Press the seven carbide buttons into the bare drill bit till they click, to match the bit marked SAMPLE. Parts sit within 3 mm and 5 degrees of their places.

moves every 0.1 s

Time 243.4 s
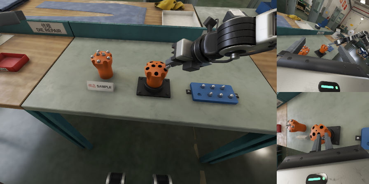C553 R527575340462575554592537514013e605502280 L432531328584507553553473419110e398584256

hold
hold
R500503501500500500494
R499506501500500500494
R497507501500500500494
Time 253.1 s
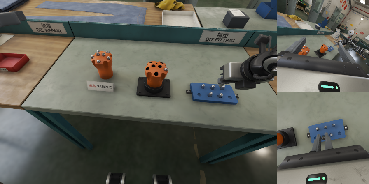C553 R574586329506586551600498491013e621555252 L432531328584507553553473419110e398584256

R450483502509493497500
R450485502509492497500
R449486502509492498500
R448487502508493498500e469513536
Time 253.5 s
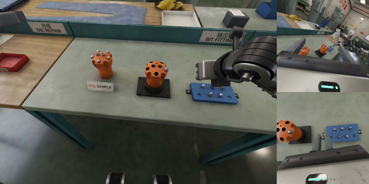C553 R555580329504579561600495501013e610564266 L432531328584507553553473419110e398584256

R448488502508493498500e470500539
R448490502508493498500e472489540
R448491503507493498500e471482540
R451493503506494498500e469479537
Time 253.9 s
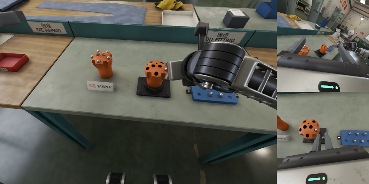C553 R529574331499570572599490512013e597561284 L432531328584507553553473420110e398584256

R457497503505496499500e471479531
R469502504503497500500e479484520
R484506505e491490509
R495507504e499497502
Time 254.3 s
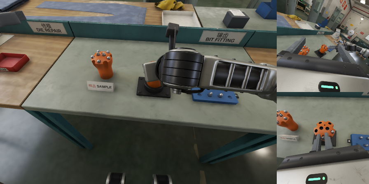C553 R516575332497566575598488515013e588554293 L432531328584507553553473419110e398584256

Re501499500
hold
R501500500
hold
